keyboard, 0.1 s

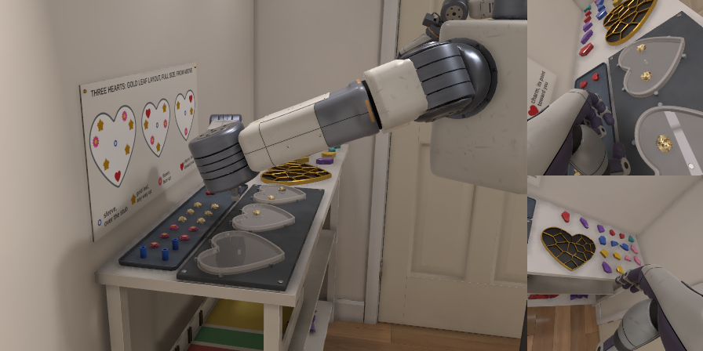R 417 160 1535, 0 100 0, -70 0 71, 96, tips 15 -12 123, 21 106 124, 4 106 125, -13 107 122, -28 104 102. L -66 424 1272, 0 100 0, 0 0 -100, 15, tips 17 -25 107, 17 -68 108, 6 -43 74, -10 -40 65, -22 -40 59. Base. Camera 456, 0 27 96, 100 0 0

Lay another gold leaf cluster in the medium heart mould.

L> a14 f3 w9 q4
